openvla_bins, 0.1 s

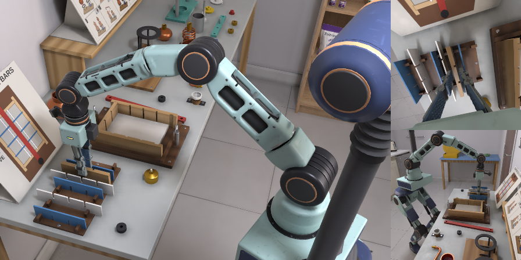R -323 105 1319, -5 75 66, 27 -63 73, 20. Base. Camera 1807, 6 -74 -67

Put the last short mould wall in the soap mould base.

128 130 130 128 128 128 36 128 128 128
